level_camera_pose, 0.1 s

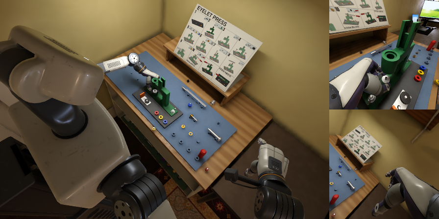R 316 562 171, 16 94 31, 44 -35 83, 72, tips 15 -12 123, 16 105 124, 6 44 75, -10 40 68, -22 38 63. L -17 892 673, 14 76 -63, -98 0 -21, 11, tips 15 -29 124, 15 -65 125, 6 -45 62, -10 -42 56, -22 -42 51. Base. Camera 961, 4 86 52, 100 -5 0
R579640293516594531544465583072t500500500i500500500m500500500r500500500l500500500 L496723418514576437402500479011t500500500i500500500m500500500r500500500l500500500 B500500500

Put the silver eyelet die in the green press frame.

R579641293515594531544465583069t500506501i500495501m500500499r500500499l501500498 L496723418514576437402500479000t501490497i502511497m500501501r500500501
